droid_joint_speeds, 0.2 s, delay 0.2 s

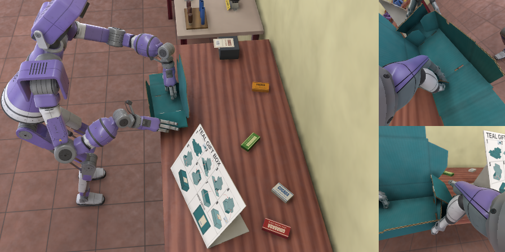R joints 26 27 -12 119 15 -57 58, 512 -166 843, 31 47 -83, 92 -38 13, 96, tips 13 -2 124, 27 146 94, 4 153 102, -12 97 121. L joints 80 22 -53 66 68 -79 -56, 569 104 810, 1 25 -97, -9 96 25, 27, tips 12 -44 123, 22 -55 124, 3 -117 121, -13 -107 121. Torso joints 426. Base. Camera 593 -1410 2399, 3 62 -79, 100 -8 -2

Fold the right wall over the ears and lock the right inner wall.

[0.00, 0.00, 0.00, 0.00, 0.00, 0.00, -0.01, 0.00, 0.000, 0.000, 0.000, 0.000, 0.000, 0.000, 0.000, 0.000, 0.000, -0.010, 0.008, 0.002, 0.00, 0.00, 0.00, 0.00, 0.00, 0.00, 0.00, 0.87, 0.000, 0.000, 0.000, 0.000, 0.000, 0.000, 0.000, 0.000, 0.000, 0.000, 0.000, 0.000, 0.000, 0.000, 0.000, 0.00]
